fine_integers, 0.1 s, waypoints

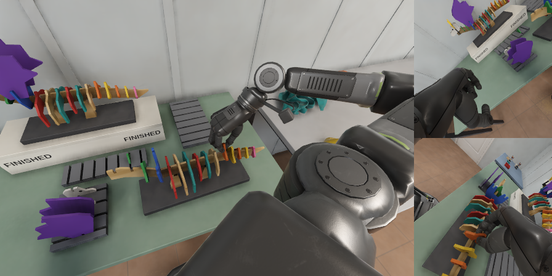R 249 -352 964, 3 3 -100, 41 91 4, 0, tips 14 38 124, 24 54 125, 5 53 125, -10 43 56, -22 42 51. L 353 328 1087, 0 0 -100, -82 57 0, 22, tips 17 -21 106, 17 -72 108, 6 -44 74, -10 -40 66, -21 -39 59. Base. Head -47 48. Camera 55 -57 1400, 43 -49 -75, -74 -68 2
24918,-35246,96386,6614,30469,506,45,1387,3798,12428,2356,5394,12470,491,5292,12459,-993,4321,5561,-2206,4206,5094,35341,32807,108684,-14588,27805,-27,2175,1656,-2106,10629,1659,-7212,10765,619,-4350,7406,-959,-4012,6570,-2123,-3913,5947,0,0,0,-8262,8368

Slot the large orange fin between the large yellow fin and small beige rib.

24914,-35283,94952,6612,30483,495,67,1629,5904,11622,2213,4530,12091,499,4071,11795,-1004,4345,5550,-2155,4164,5124,35317,32722,108714,-14592,27811,-13,2234,1651,-2115,10622,1666,-7220,10762,621,-4364,7357,-950,-3968,6508,-2136,-3947,5868,71,6,1,-8245,8364
